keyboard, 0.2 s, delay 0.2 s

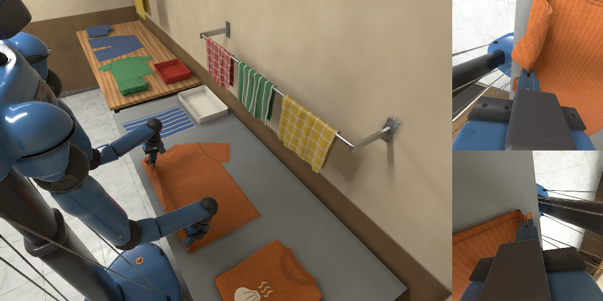R -177 1079 536, -44 86 -26, -74 -51 -43, 4. L -401 1010 961, -21 97 -13, 84 25 48, 4. Base. Camera 1133, -1 70 72, 100 1 0

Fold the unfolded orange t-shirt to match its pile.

R> d4 f3 w3 k1 j3 x1 L> d19 f12 w11 k1 j3 x4
